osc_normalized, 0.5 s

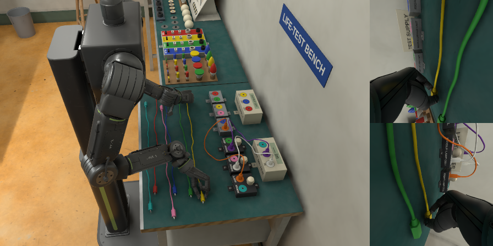R 295 -271 12, -2 -75 -67, 100 2 -5, 1, tips 13 30 104, 14 53 106, 5 36 61, -8 34 54, -18 33 49. L 302 285 11, -1 75 -67, -100 3 4, 1, tips 13 -30 104, 13 -51 106, 6 -37 58, -8 -34 52, -17 -33 47. Base. Camera 157 -894 1050, 8 70 -71, 99 -12 0

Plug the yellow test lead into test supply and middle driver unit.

[0.042, 0.124, 0.196, 0.231, -0.155, -0.001, 1.00, -0.003, -0.062, 0.031, -0.010, 0.061, 0.036, 0.001, 0.001, -0.026, 0.000, 0.000, -0.017, -0.002, 0.005, -0.019, 0.049, -0.009, 0.225, -0.231, -0.142, 0.013, 1.00, -0.012, 0.059, 0.033, -0.012, -0.059, 0.041, 0.000, -0.001, -0.025, 0.001, 0.001, -0.013, -0.003, 0.000, -0.017, 0.000, 0.000, 0.000]
